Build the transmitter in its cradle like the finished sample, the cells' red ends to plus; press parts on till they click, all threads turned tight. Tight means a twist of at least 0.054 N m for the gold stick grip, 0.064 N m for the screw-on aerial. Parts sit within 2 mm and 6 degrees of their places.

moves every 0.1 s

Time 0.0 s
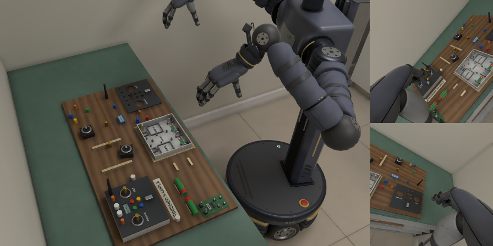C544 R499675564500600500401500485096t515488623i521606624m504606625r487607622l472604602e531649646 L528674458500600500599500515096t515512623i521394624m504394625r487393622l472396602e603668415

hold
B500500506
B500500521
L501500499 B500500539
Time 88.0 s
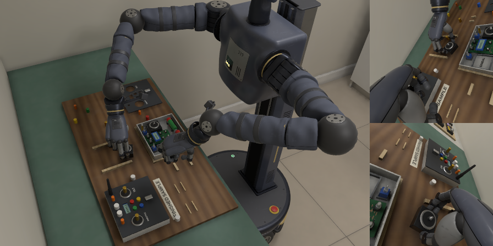C544 R449747469501600500515500401041t515518624i524574625m507574625r490540562l479539556e451674567 L496721435500600500599500483015t517475606i517432608m506456574r490460566l479461560e589652396

Rm499489497r500500497l500500498
hold
R501498500t502522495r500501497l500501498
R501488500500499500500
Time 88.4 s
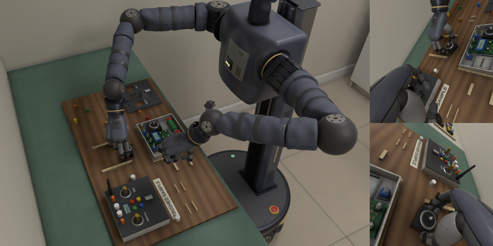C544 R449747469501600500515500401041t515518624i524574625m506574625r490541558l479540553e451674567 L496721435500600500599500483015t517475606i517432608m506456574r490460566l479461560e589652396

R502476501500497500500
R509468501499487500500r499501498l500501498
R518467502500475500500
R523475503500466500500e501504491
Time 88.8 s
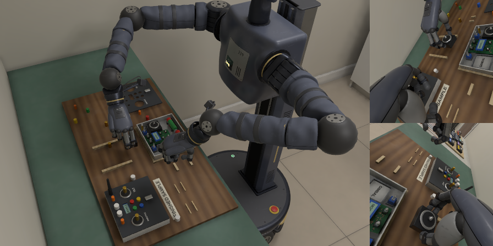C544 R454733469500600500540500409041t515518624i524574625m506574625r490542556l478541551e451672568 L496721435500600500599500483015t517475606i517432608m506456574r490460566l479461560e589652396

R527486503500460500500r500502499l500501499e502508484
R530494503500456500500e503510475
R531499503501455500500e506510468
R532500503501455500500e508509466
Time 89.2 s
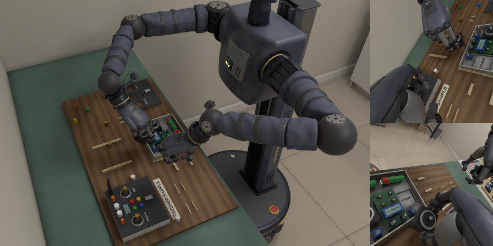C544 R465731471500600500584500445041t515518624i524574625m506574625r490543556l478542551e453675559 L496721435500600500599500483015t517475606i517432608m506456574r490460566l479461560e589652396

R532500503500455500500e510505465
R531501503500455500500e512502463
R529501503500456500500e514501462
R527508503501460500500e514503467 Le501502500
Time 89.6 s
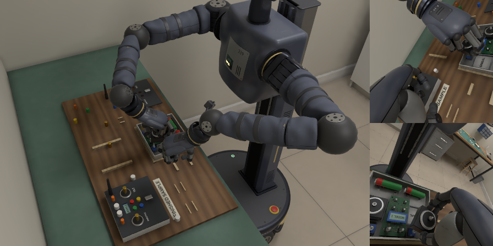C544 R480731472500600500598500518041t515518624i524574625m506574625r490543556l478542550e458677544 L496721435500600500599500483015t517475606i517432608m506456574r490460566l479461560e589651396

R524515502501466500500e514504473
R515521502500478500500
R507521501500489500500
R502515502
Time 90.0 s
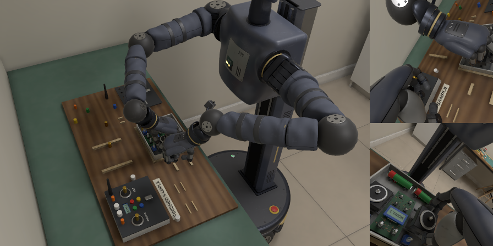C544 R486740473500600500589500545041t515518624i524574625m506574625r490543556l478542550e462680535 L496721435500600500599500483015t517475606i517432608m506456574r490460566l479461560e589652396

hold
hold
hold
R501503500505501499500
R502508501509501498500
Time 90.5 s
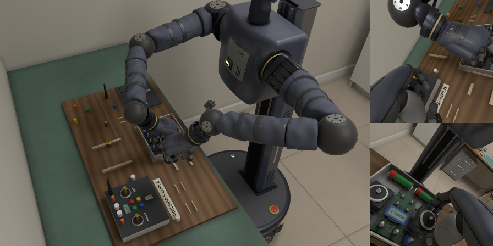C544 R486741473501600503590498544041t515518624i524574625m506574625r490543556l478542550e463682534 L496721435500600500599500483015t517475606i517432608m506456574r490460566l479461560e589652396

R502510500508501498500
R500509500504501499500
R500506500502500500500
R499502498
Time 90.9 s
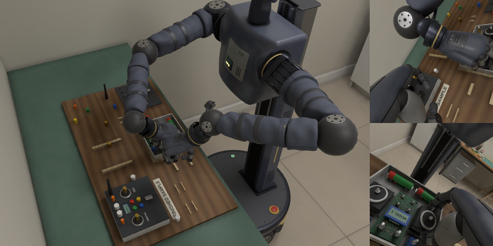C544 R487745474503599512590493543041t515518624i524574625m506574625r490543556l478542550e466685530 L496721435500600500599500483015t517475606i517432608m506456574r490460566l479461560e589652396

R499500496499500500500
R499500496498500501500
R500501499496500502500
R500502502494500502500
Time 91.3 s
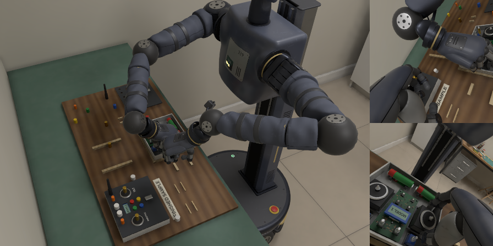C544 R486745472502599510590494543041t515518624i524574625m506574625r490543556l478542550e466685530 L496721435500600500599500483015t517475606i517432608m506456574r490460566l479461560e589652396

R500504503493500502500
R501505503494500502500
hold
hold
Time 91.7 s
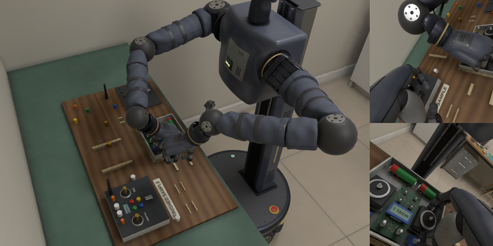C544 R486747473499600501590501544041t515518624i524574625m506574625r490543556l478542550e463685535 L496721435500600500599500483015t517475606i517432608m506456574r490460566l479461560e589652396

R500500501t502517497i499491499m500492498
Rt501506499i500497499m500497499
Rt500499500i500501500m500501500
Rt500498500i500502500m500502500
Rt500497500i500503500m500503500
R500497500t500496500i500504500m500504500
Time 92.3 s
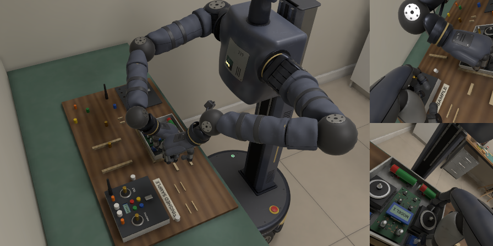C544 R486747473499600501590500544047t515515624i524576625m506577625r490543556l478542550e463685535 L496721435500600500599500483015t517475606i517432608m506456574r490460566l479461560e589652396

R500486500t500497500i500504500m500504500r500498504l501498504
R500476503500503500500t500499500l501497504
R501477516500515498500r500498507l500499504
R502484530501526495500r500500504l500499502
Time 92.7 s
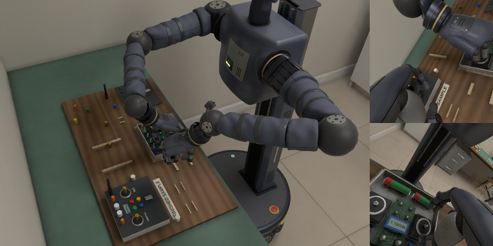C544 R487738478501600501595499530052t515513624i524580626m506580625r490541561l478540555e460682540 L496721435500600500599500483015t517475606i517432608m506456574r490460566l479461560e589652396

R501491535501529494500t500501500r500500504l500500502
R501496531501526495500r500500502e485502554
R502498518500516497500r500500502l500500502
Rr500500502
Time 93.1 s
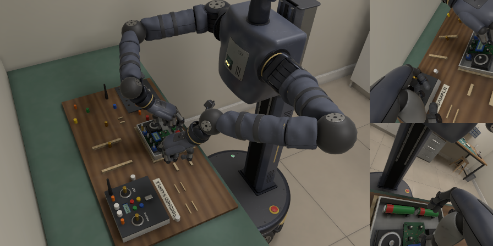C544 R487736489507600500600493500051t515514624i524580626m506580625r490541564l478539556e453683561 L496721436500600499599500483015t517475606i517432608m506456574r490460566l479461560e589652396

Rl501500502
Rr500499501
Rt501500500r500499501
Rt516506501i501510500m500504501r500499501l500500501
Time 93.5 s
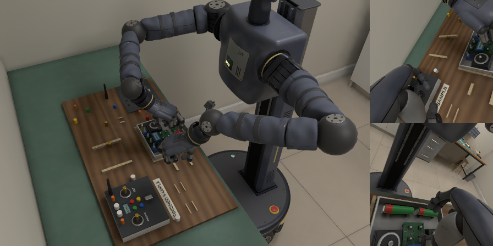C544 R488736488507600501600493499051t515514624i524580626m506580625r490540566l479539558e453683562 L496721435500600500599500483015t517475606i517432608m506456574r490460566l479461560e589652396

R500500501t542529493i502529495m500519503r500498515l500499506
Rt553552477i502547484m499546496r496523547l497506529
Rt537567460i501545479m498561481r493575549l487540544
Rt504565455i501531481m498546480r492605514l477574526
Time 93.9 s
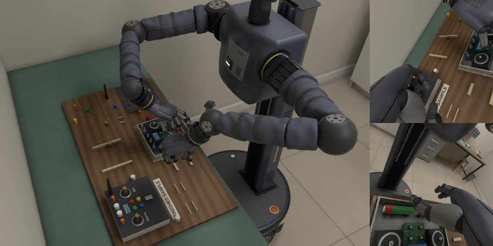C544 R488736488507600501600493500046t573571597i526630609m505635618r485583622l469556599e453683562 L496721435500600500599500483015t517475606i517432608m506456574r490460566l479461560e589652396

Rt486543469l482572501
Rt491518486i500508492m500510491r500529486l496547483
Rt496501500i497494506m500498501r501502497l501517488
Rt498486510i491464523m499462517r501476514l502498502
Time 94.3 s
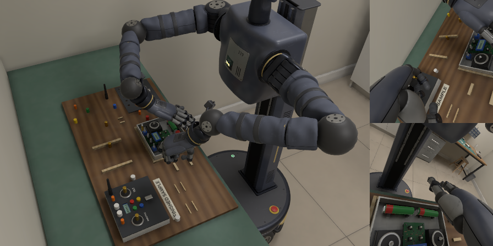C544 R488736488507600501600493500029t562600576i526639602m504648607r483637605l459619589e453683562 L496721435500600500599500483015t517475606i517432608m506456574r490460566l479461560e589652396

Rt487472514i491431527m500413506r504429509l506460516
R500500500t475461508i495421515m502406470r507407474l515425498
Rt467458496i499441501m502437451r506430453l516429468
Rt475469494i501470496r504471456l506459457
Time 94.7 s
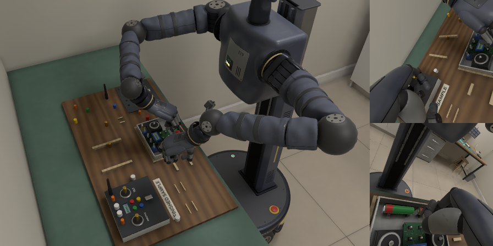C544 R488736488507600501600493500000t532556585i517553626m506545583r490542580l472540578e453683562 L496721435500600500599500483015t517475606i517432608m506456574r490460566l479461560e589652396

Rt485485495i500491498m501496485r501496481l505490474
Rt494494497i500497499m500499495r500499493l504500493
R500500501500502499500t498498499r500500495l501500496
R500500504500509498500t498498499m500500499
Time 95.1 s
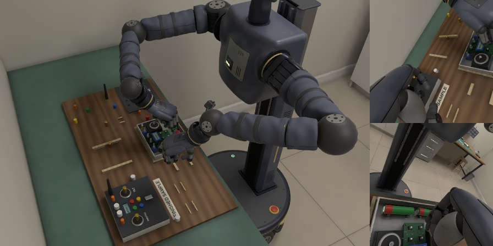C544 R488736489508600501600492497000t523545582i517548625m506544574r490540567l478538561e453683562 L496721435500600500599500483015t517475606i517432608m506456574r490460566l479461560e589652396

R500499508500517497500t499499499i500499500
R500499513499527495500t498500498e497503542
R500499516497536494500e499501558
R500498518496541494500e504500566
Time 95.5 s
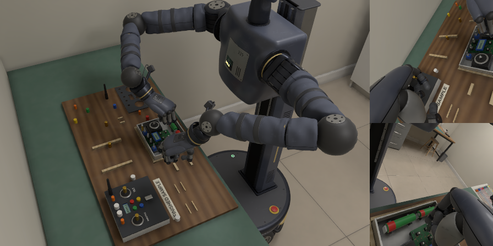C544 R488736494514599493587485454000t521544581i517547624m506544574r490540566l477538559e451684580 L496721435500600500599500483015t517475606i517432608m506456574r490460566l479461560e589652396

R501498519496542494500e510499567
R502499519495541495500e514494563
R502499518494540496500e516487555
R502498514494533496500
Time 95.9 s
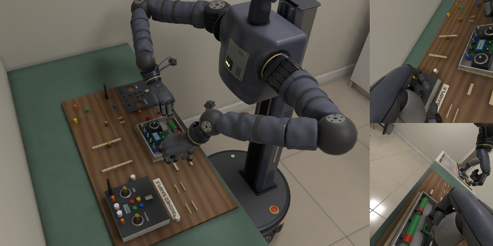C544 R488736502511597477545475414000t521544580i517547624m506544574r490540566l477538559e457681606 L496721435500600500599500483015t517475606i517432608m506456574r490460566l479461560e589652396

R502498510495525497500
R502502508496519498500
R502508505497514499500
R500511503499509500500
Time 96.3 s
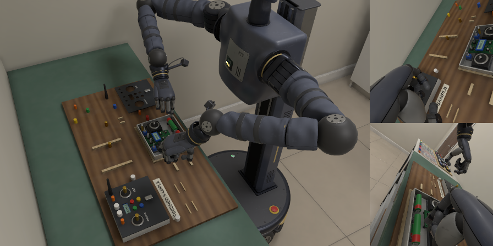C544 R489737504507595470521469407000t521544580i517547624m506544574r490540566l477538559e461681616 L496721435500600500599500483015t517475606i517432608m506456574r490460566l479461560e589652396

hold
R499502500500501500500
R500500500
hold
R500505500
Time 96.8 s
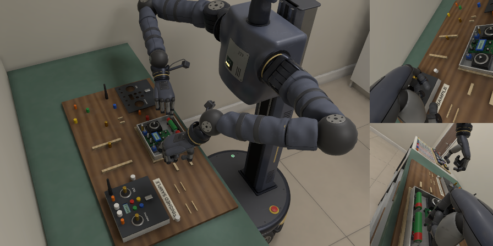C544 R489738504507595469519469407000t521544580i517547624m506544574r490540566l477538559e462683617 L496721435500600500599500483015t517475606i517432608m506456574r490460566l479461560e589652396

R501515499
R501519500
R500515501
R500511503
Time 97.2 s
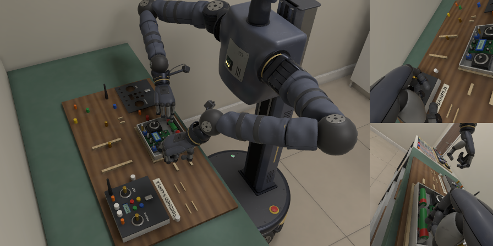C544 R489744504507595469519468407000t521544580i517547624m506544574r490540566l477538559e462687617 L496721435500600500599500483015t517475606i517432608m506456574r490460566l479461560e589652396

R499513504
R499516505
R499519505
R499522505i500500501
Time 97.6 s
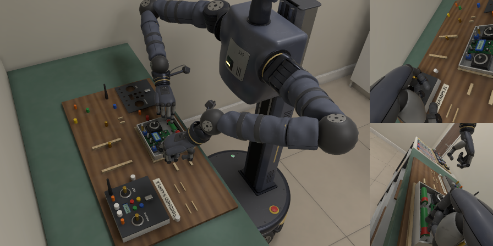C544 R489745505506594467519466408000t521544580i517550625m506544574r490540566l477538559e463688618 L497721436500600499599500483015t517475606i517432608m506456574r490460566l479461560e589652396

Ri500499500
Ri501497499
Ri501494498
R499519500i501495499
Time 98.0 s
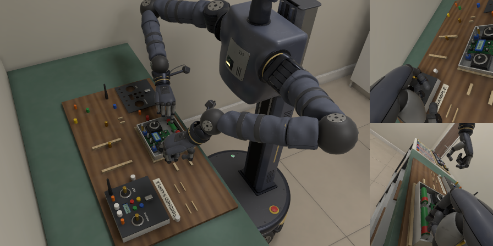C544 R489745506506594465519465408000t521544580i516552626m506544574r490540566l477538559e464688619 L497721436500600499599500483015t517475606i517432608m506456574r490460566l479461560e589652396

R499512498i501493498
R499504497i501495498
R499495496i501494498
R502488492i501495498
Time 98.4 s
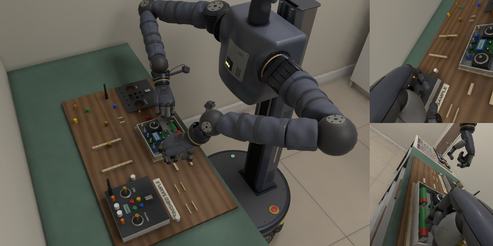C544 R489744504507595469519468407000t521544580i518545624m506544574r490540566l477538559e463687617 L496722435500600500599500483015t517475606i517432608m506456574r490460566l479461560e589652396

R507485485i500499500
R512488475i500501500
R518495461
R519503460e488522453
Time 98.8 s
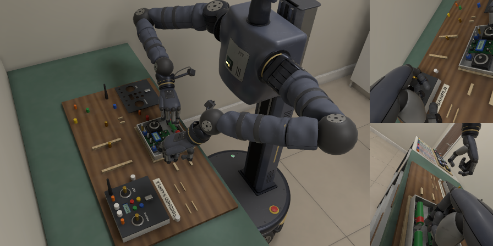C544 R494740494507595470519469407000t521544580i518545623m506544574r490540566l477538559e458692605 L496721436500600499599500483015t517475606i517432608m506456574r490460566l479461560e589652396

R513511473
R506514489
R502512499
R500511503
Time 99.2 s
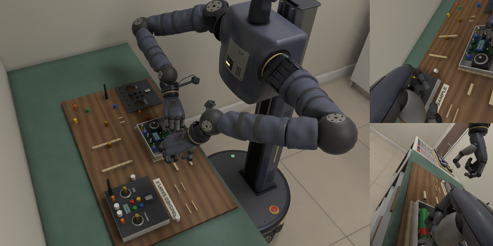C544 R498744487507595469519468407000t521544580i518545623m506544574r490540566l477538559e457698596 L496721436500600499599500483015t517475606i517432608m506456574r490460566l479461560e589652396

R499514504i499502501
R498516504i499503501
R498520505i499503501
R498522505i499504501
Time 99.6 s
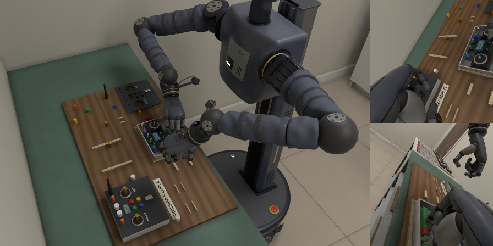C544 R498745488506594467519466408000t521544580i517548624m506544574r490540566l477538559e458699599 L497721436500600499599500483015t517475606i517432608m506456574r490460566l479461560e589651396

R498522504
hold
hold
R498518501
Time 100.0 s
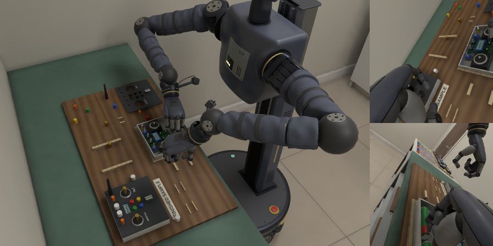C544 R498745488506594466520465408000t521544580i517549625m506544574r490540566l477538559e458700599 L497721436500600499599500483015t517475606i517432608m506456574r490460566l479461560e589652396

R498512499
R498504496
R498495495
R496488496i500502501
